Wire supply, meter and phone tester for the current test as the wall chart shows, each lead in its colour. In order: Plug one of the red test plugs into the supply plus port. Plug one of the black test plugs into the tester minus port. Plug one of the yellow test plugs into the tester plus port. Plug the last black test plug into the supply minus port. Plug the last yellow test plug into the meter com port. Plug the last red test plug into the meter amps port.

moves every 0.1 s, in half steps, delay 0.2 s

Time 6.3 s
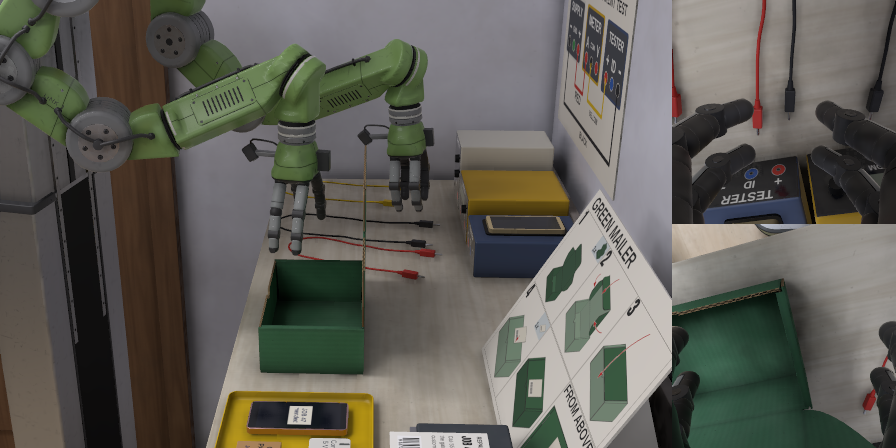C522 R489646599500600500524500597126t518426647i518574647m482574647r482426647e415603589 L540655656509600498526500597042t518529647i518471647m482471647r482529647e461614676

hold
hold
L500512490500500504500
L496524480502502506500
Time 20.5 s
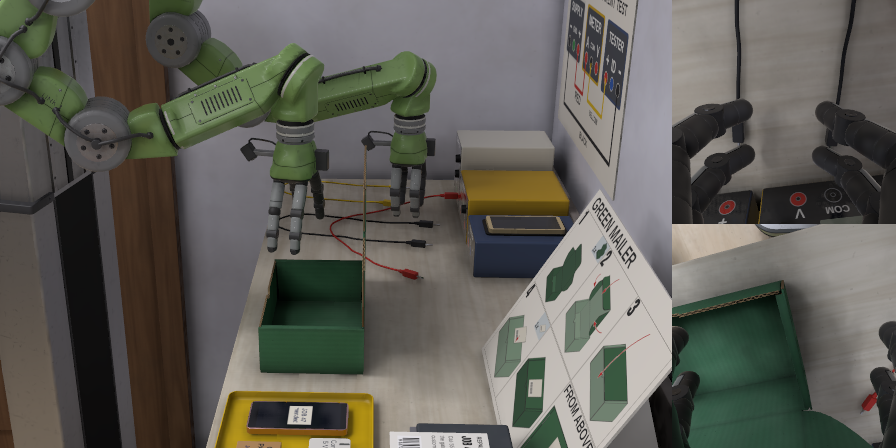C522 R489646599500600500524500597126t518426647i518574647m482574647r482426647e415603589 L539663667501600501522499598042t518529646i518470646m482471646r482530647e463613680

L486502474
hold
hold
L498500500
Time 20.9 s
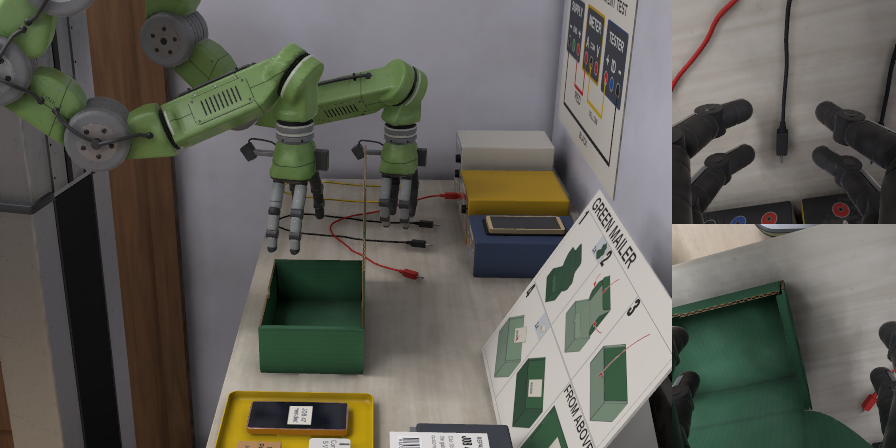C522 R489646599500600500524500597126t518426647i518574647m482574647r482426647e415603589 L535665659501600500525499597042t518529646i518470646m482471646r482530647e460614677

L498500500t500499500i500501500m500501500r500499500
L502508498t500496500i500505500m500505500r500495500
L508516498500502502500
L512526496502502504500t500496500i500505500m500505500r500495500
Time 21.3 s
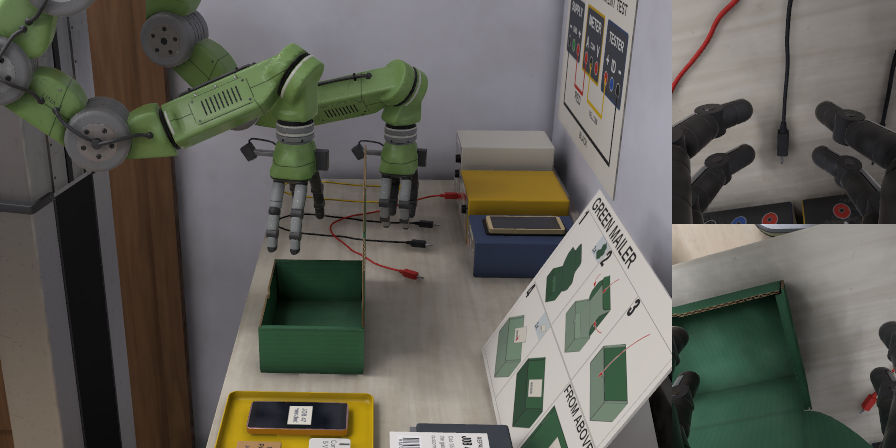C522 R489646599500600500524500597126t518426647i518574647m482574647r482426647e415603589 L535665659500600500525500597041t518528646i518471646m482471646r482529647e460614677

L516534496502502504500t500496500i500505500m500504500r500495500
L512534496t500496500i500504500m500504500r500495500
L508530498500500500500t500496500i500505500m500504500r500495500
L502524500500500500500t500496500i500504500m500504500r500495500
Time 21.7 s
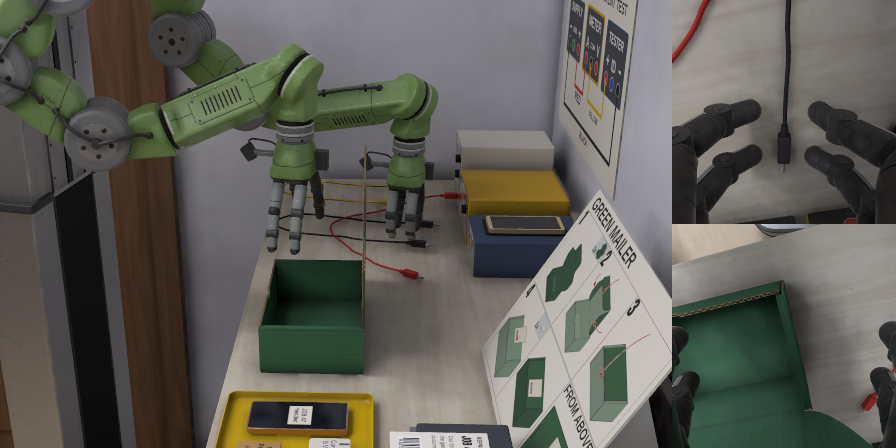C522 R489646599500600500524500597126t518426647i518574647m482574647r482426647e415603589 L538673658497600501526500597028t518522646i518478646m482478646r482522646e465614676

L500516500t500496500i500504500m500504500r500495500
L498508500t500496500i500504500m500504500r500495500
Lt500496500i500504500m500504500r500496500
Lt500496500i500504500m500504500r500496500
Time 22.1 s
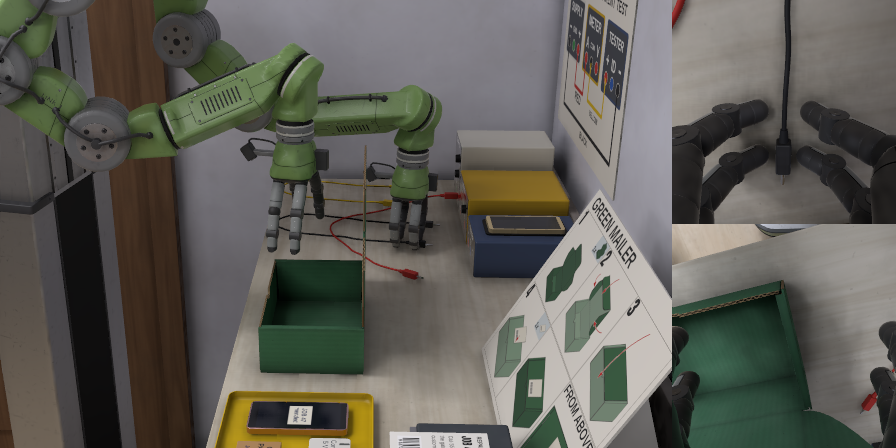C522 R489646599500600500524500597126t518426647i518574647m482574647r482426647e415603589 L539676658497600501526500597020t518518646i518482646m482481646r482517646e466614676

Lt500496500i500504500m500504500r500496500
Lt500496500i500504500m500504500r500496500
Lt500496500i500505500m500504500r500496500
Lt500496500i500505500m500504500r500496500
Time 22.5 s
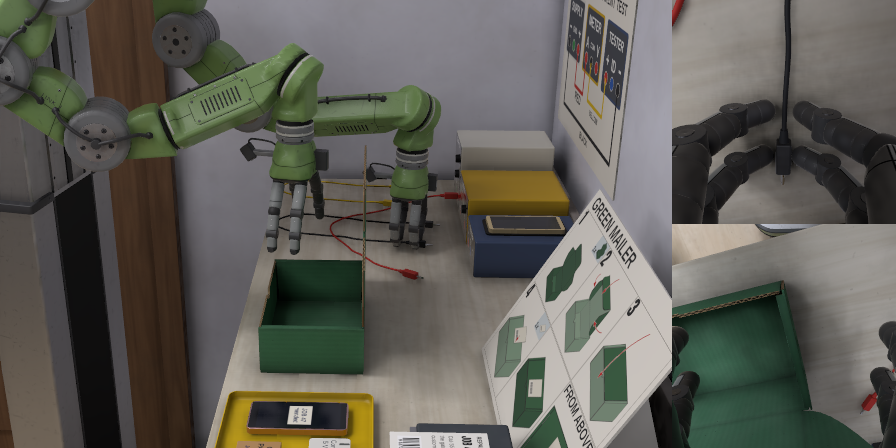C522 R489646599500600500524500597126t518426647i518574647m482574647r482426647e415603589 L539676658498600501526500597010t518513646i518487646m482485646r482514646e465614676

Lt500496500i500505500m500499500r500501500
Lt500496500i500505500m500499500r500501500
Lt500496500i500505500
Lt500496501i500505500
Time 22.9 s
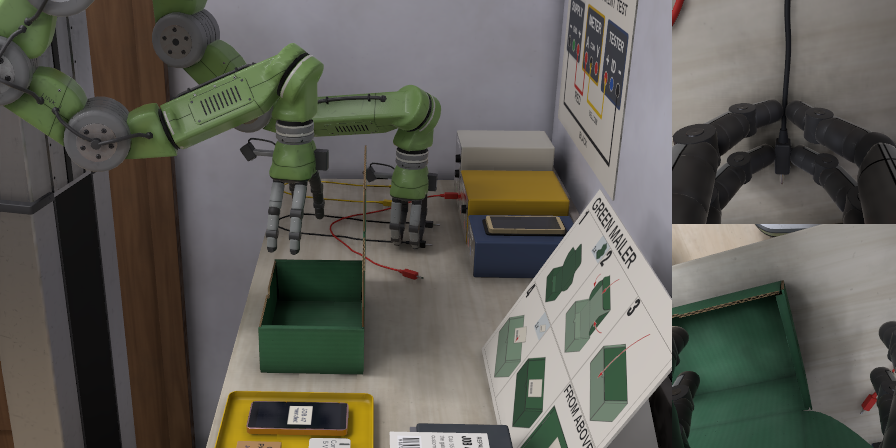C522 R489646599500600500524500597126t518426647i518574647m482574647r482426647e415603589 L539676658498600501526500597000t518508646i518492647m482486646r482513646e465614676

Lt500495500i500506500
Lt500494499i500507499
Lt500488494i500516492m500514495r500486495
Lt500476486i500533479m500531484r500469484
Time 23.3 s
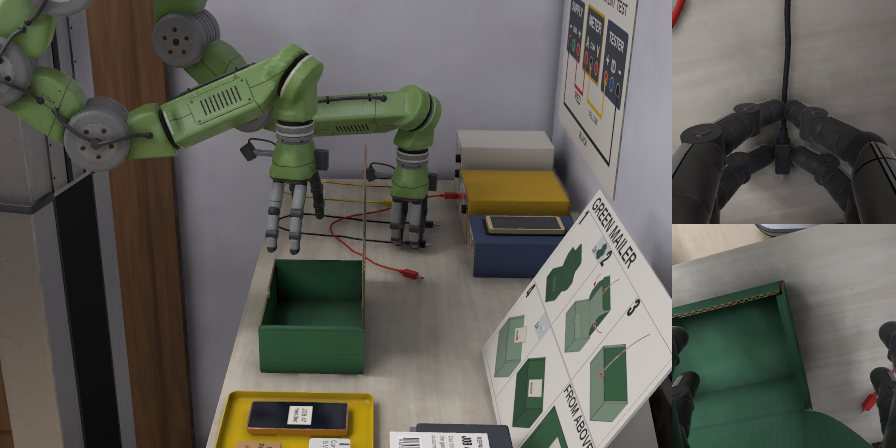C522 R489646599500600500524500597126t518426647i518574647m482574647r482426647e415603589 L539676658497600501526500597000t518506648i518493648m482486646r482514646e466614676

Lt500466476i500545463m500542470r500458470
Li500545463m500542470r500458470
hold
hold
hold
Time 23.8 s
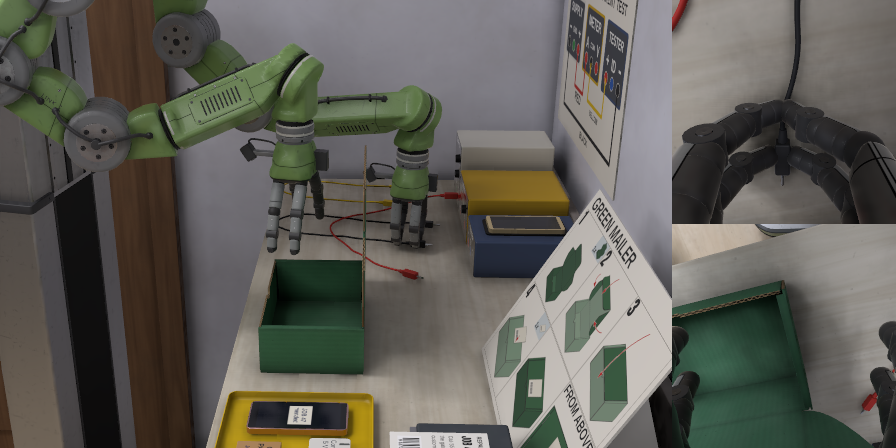C522 R489646599500600500524500597126t518426647i518574647m482574647r482426647e415603589 L539676658497600501526500597000t519503646i518495647m482489645r482510645e466614676

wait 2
L500484492500498500500
L504462480500494500500
L512442460500490500500
L518438442500488502500
L524456424500484502500e546470462
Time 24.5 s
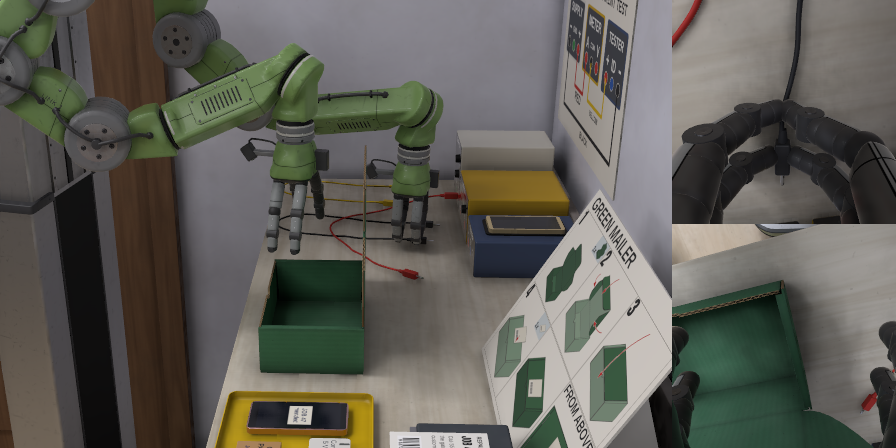C522 R489646599500600500524500597126t518426647i518574647m482574647r482426647e415603589 L539672656497600501524500597000t519503647i518494647m482489645r482510645e467613675

L526484414500482502500e548474456
L524512420500484502500
L522530434500486500500
L516536458500490500500
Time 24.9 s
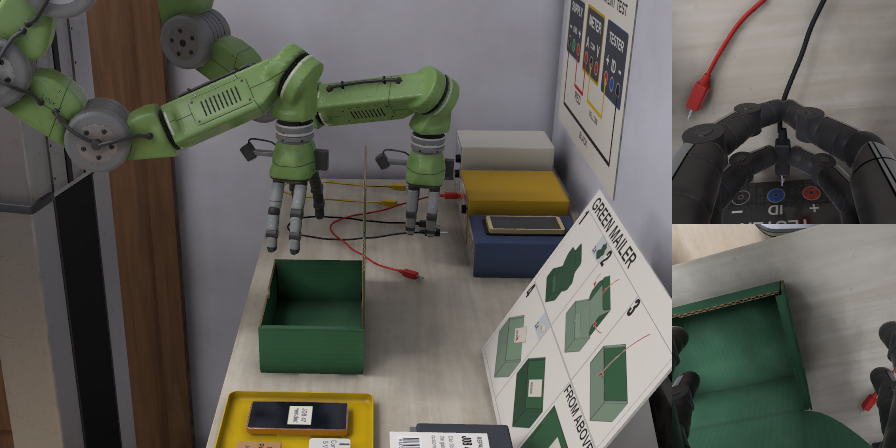C522 R489646599500600500525500597126t518426647i518574647m482574647r482426647e415603589 L544664641495600501513500599000t519503647i518494647m482489645r482510645e475607668

L510532476498494498500
L504518490498496498500
hold
hold
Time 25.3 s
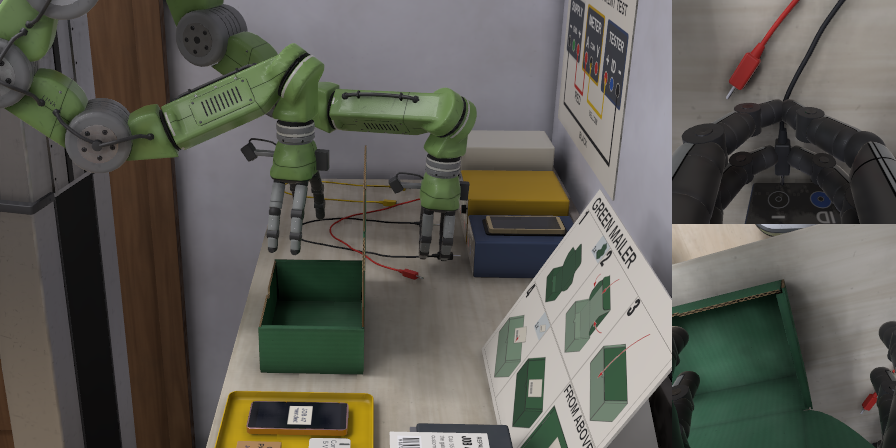C522 R489646599500600500524500597126t518426647i518574647m482574647r482426647e415603589 L549671630494600501505499600000t519503647i518494647m482489645r482510645e482603662

hold
hold
hold
hold
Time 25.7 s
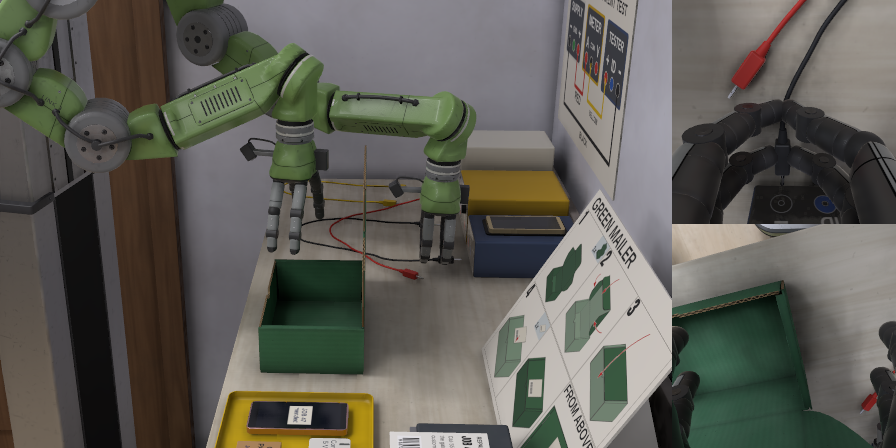C522 R489646599500600500524500597126t518426647i518574647m482574647r482426647e415603589 L549672629495600500504500600000t519503647i518494647m482489645r482510645e482603661

L498500502
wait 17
L504496500e508480498
L510494500500502500500
L514494500
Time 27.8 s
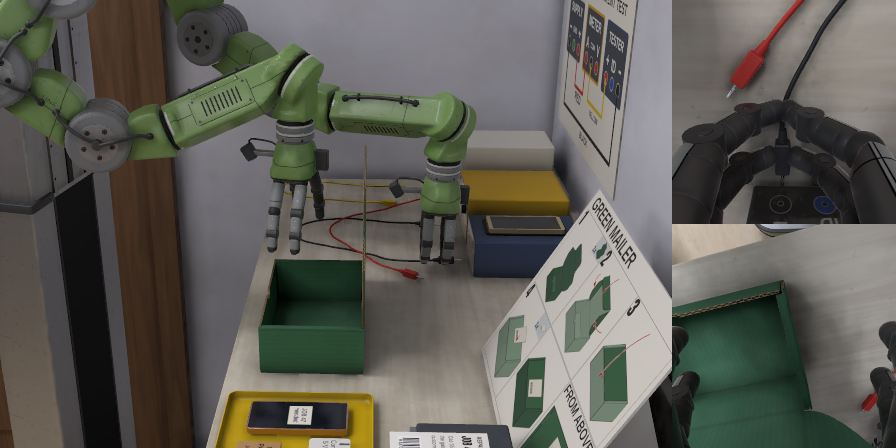C522 R489646599500600500524500597126t518426647i518574647m482574647r482426647e415603589 L549672630495600500504500600000t519503647i518494647m482489645r482510645e482603661

L516500500
L516498500
L512498500
L512496500
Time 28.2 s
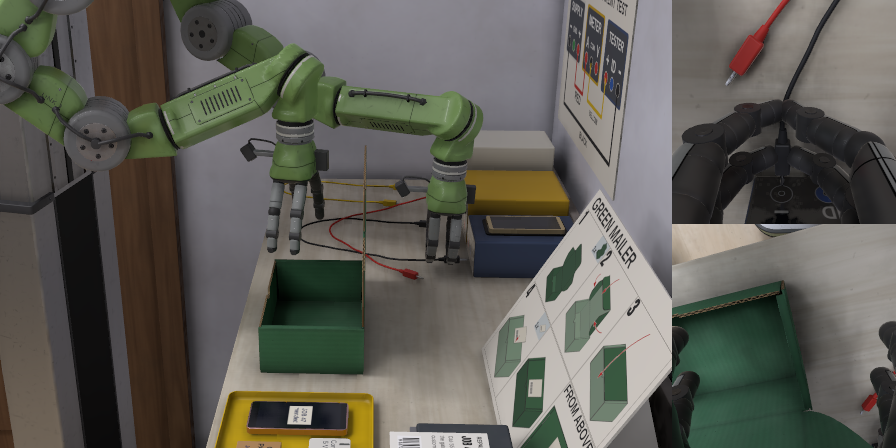C522 R489646599500600500524500597126t518426647i518574647m482574647r482426647e415603589 L552672629494600501505500600000t519503647i518494647m482489645r482510645e485599660

L510496500
L506496500
hold
hold
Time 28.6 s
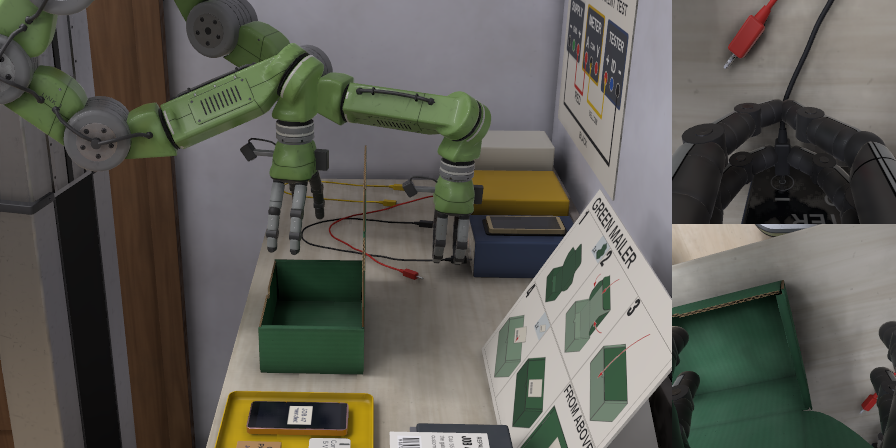C522 R489646599500600500524500597126t518426647i518574647m482574647r482426647e415603589 L555672629494600501505500600000t519503647i518494647m482489645r482510645e488597660

L510496500
L514496500
L514496500
L518492498
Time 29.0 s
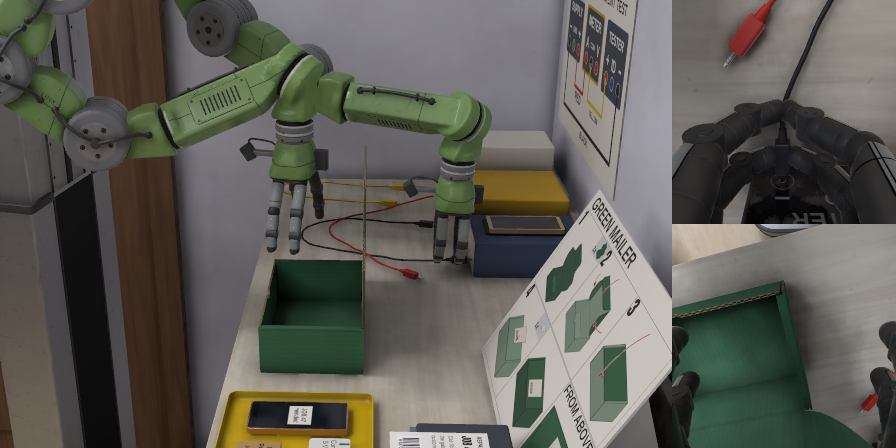C522 R489646599500600500524500597126t518426647i518574647m482574647r482426647e415603589 L555672629494600501505500600000t519503647i518494647m482489645r482510645e489596659

L520492500
L522492500
L518496500
hold
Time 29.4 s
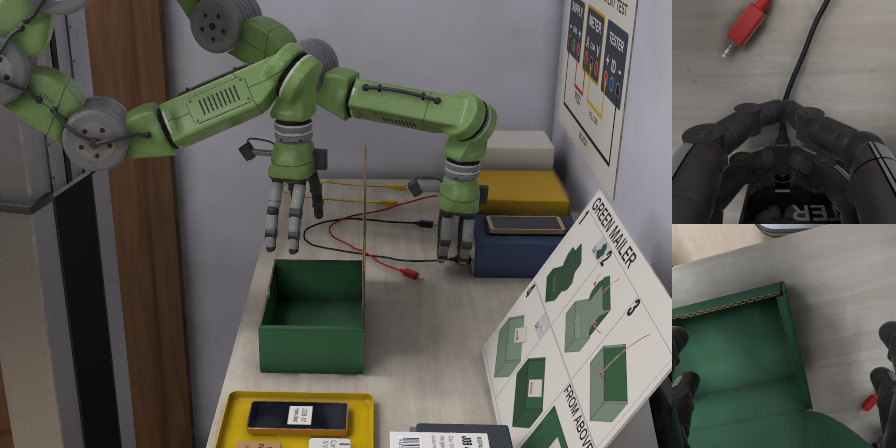C522 R488645599500600500524500597126t518426647i518574647m482574647r482426647e415603589 L557671629494600501505500600000t519503647i518494647m482489645r482510645e492594659

hold
hold
L508494500
L500494500
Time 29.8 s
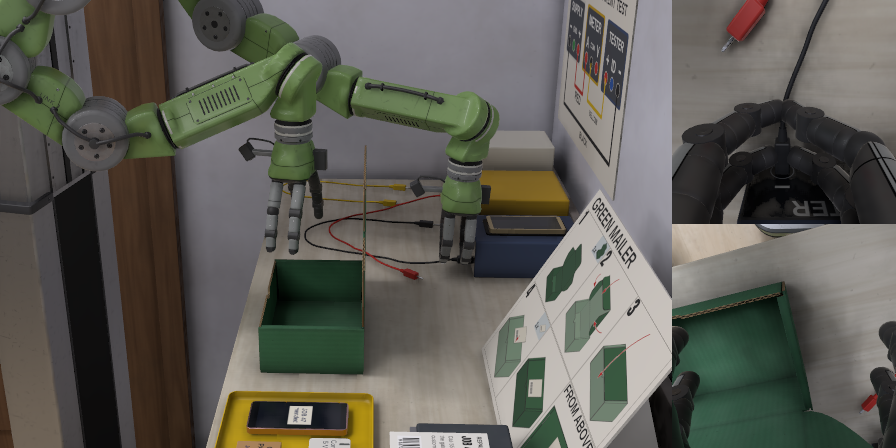C522 R488645599500600500524500597126t518426647i518574647m482574647r482426647e415603589 L557672629493600501505499600000t519503647i518494647m482489645r482510645e493593658

L496496500
L494498500
hold
hold
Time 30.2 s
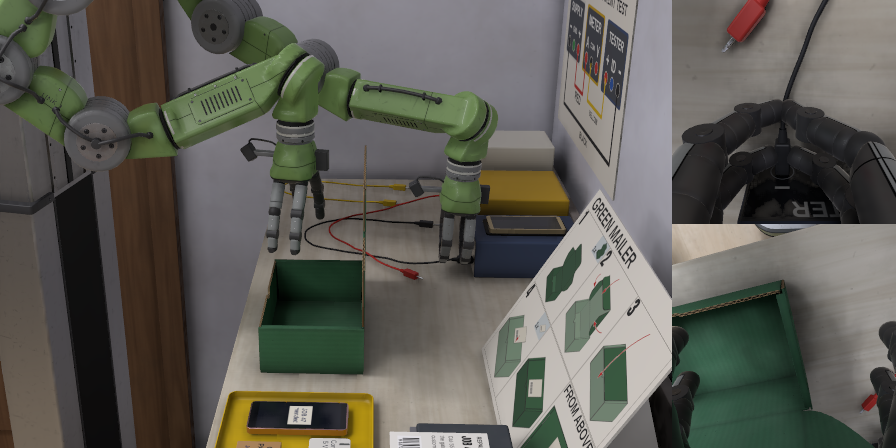C522 R489646599500600500524500597126t518426647i518574647m482574647r482426647e415603589 L557672629494600501505500600000t519503647i518494647m482489645r482510645e491595659

hold
hold
Lt500470478i500544464m500541471r500460471
Lt500481486i500532477m500530482r500471481
Lt500506497i500502494m500504496r500497496
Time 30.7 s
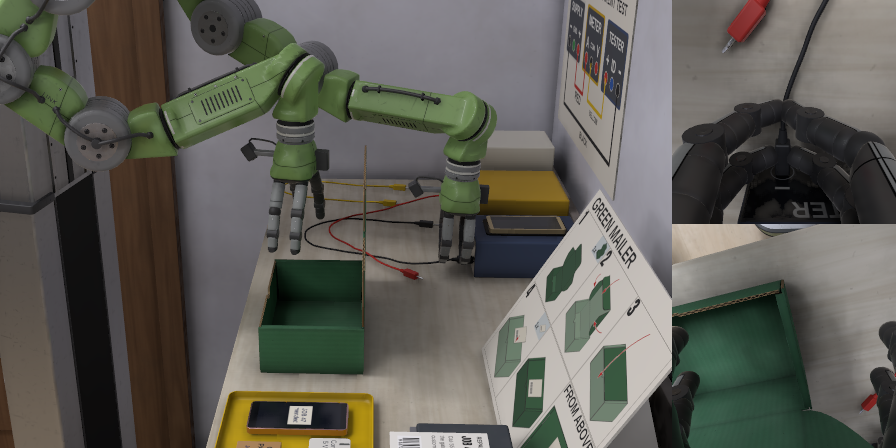C522 R489646599500600500524500597126t518426647i518574647m482574647r482426647e415603589 L557672629495600501505500600000t519503646i518494647m482489645r482510645e490595659

Lt500523500i500479499m500485501r500516501
L496498502t500524501i500476500m500481501r500520501
Li500478503m500480502r500520502
Li500490501m500491501r500509501
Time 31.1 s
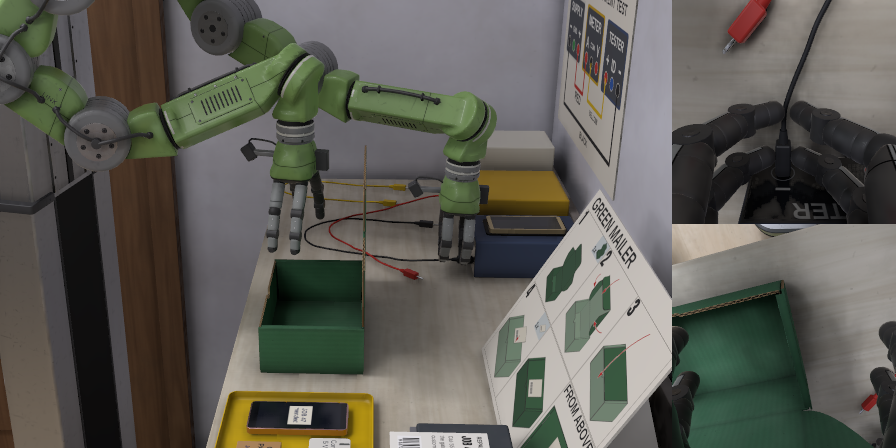C522 R489646599500600500524500597126t518426647i518574647m482574647r482426647e415603589 L557672629495600501505500600025t519522646i518481646m482479646r482521646e490595659

Lm500498500r500502500
hold
hold
Lr500499500
hold
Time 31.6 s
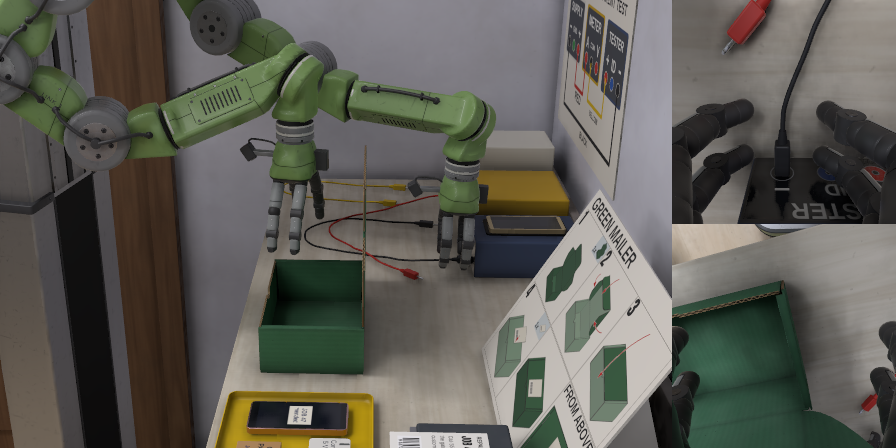C522 R489646599500600500524500597126t518426647i518574647m482574647r482426647e415603589 L557671629495600501505500600042t519529646i518471647m482470646r482530646e490595659

L496494502
L490478514500502498500
L484462532500506498500
L472460560500508498500
L464466584500508498500
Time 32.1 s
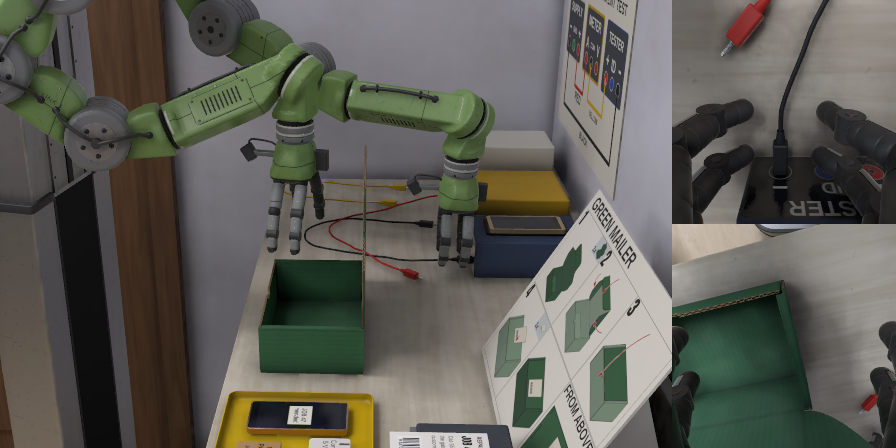C522 R489646599500600500524500597126t518426647i518574647m482574647r482426647e415603589 L556670630495600500506500600042t519529646i518471647m482470646r482529646e489597660

L459478598500508500500
L459486602500508500500
L459494604500508500500
Re502498500 L459498604502508500500e454530542
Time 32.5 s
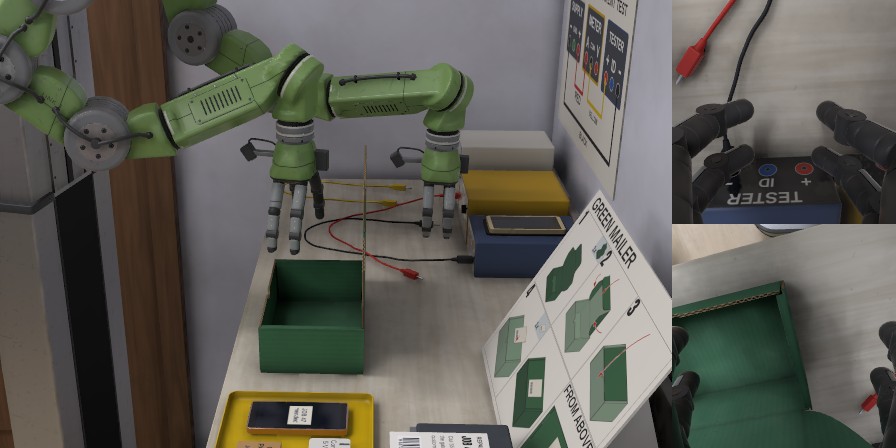C522 R489646599500600500524500597126t518426647i518574647m482574647r482426647e415603589 L549662649498600500512500599042t519529646i518471647m482470646r482529646e475605672

L457502602502508500500
L457504602502508500500
L459504604500506500500
L459506604500506498500
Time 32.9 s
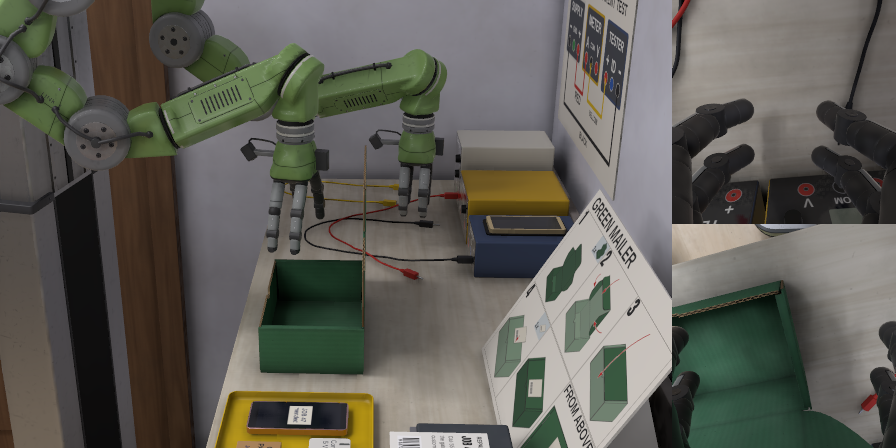C522 R489646599500600500525500597126t518426647i518574647m482574647r482426647e415602589 L541662668499600500517500598042t519529646i518471647m482470646r482529646e466610679

L459508602502508498500
L459508600502508500500
L461506594502506500500
L466506582502504498500
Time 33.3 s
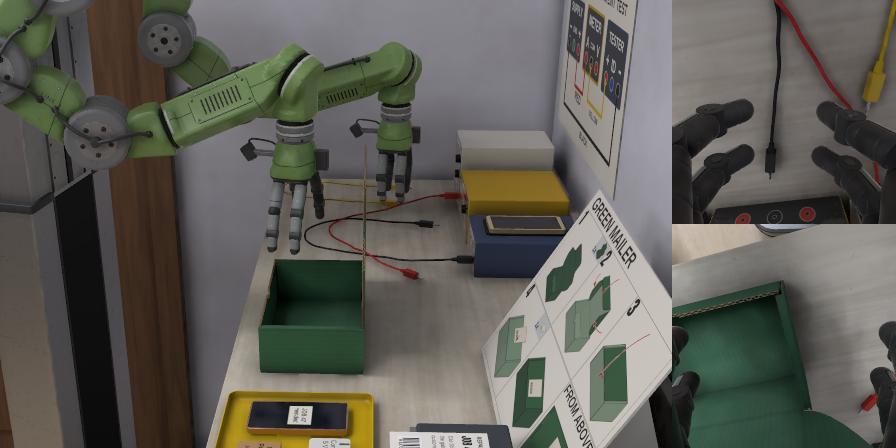C522 R489646599500600500524500597126t518426647i518574647m482574647r482426647e415602589 L532663694500600500524500597042t519529646i518471647m482470646r482529646e455614687

L474506564502504498500
L480504546
L488500524502502500500
hold
